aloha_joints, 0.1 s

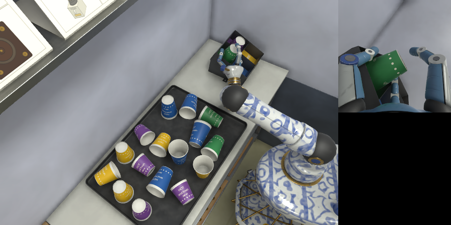R joints 14 65 -38 113 -126 82 -87, 371 -517 174, 14 -91 39, -98 -7 19, 78, tips 0 -48 147, 39 23 146, -40 24 147. Torso joints 461. Base. Camera 439 492 1111, 16 -54 -83, -98 -17 -7
[0.244, 1.132, -0.661, 1.971, -2.206, 1.430, -1.511, 0.55, 0.000, -0.048, 0.147, 0.039, 0.023, 0.146, -0.040, 0.024, 0.147, 0.461, 0.000, 0.000, 0.000]

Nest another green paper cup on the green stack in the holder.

[0.239, 1.120, -0.668, 1.983, -2.210, 1.432, -1.507, 0.59, 0.000, -0.049, 0.147, 0.042, 0.024, 0.146, -0.045, 0.026, 0.146, 0.461, 0.000, 0.000, 0.000]
